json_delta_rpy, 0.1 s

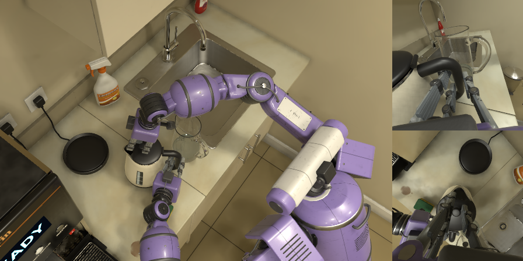R 670 174 1148, 19 13 -97, 53 -85 -1, 21. L 558 98 1027, 33 -89 -33, -93 -36 2, 24. Camera 210 599 2339, 25 -43 -87, -81 -59 7

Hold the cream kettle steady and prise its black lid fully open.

{"right": {"position": {"x": -2.5, "y": -2.4, "z": 5.3}, "rotation": {"roll": 1.7, "pitch": -2.7, "yaw": 0.1}, "grip": 0.00}, "left": {"position": {"x": 0.0, "y": 0.2, "z": 0.0}, "grip": 0.00}}
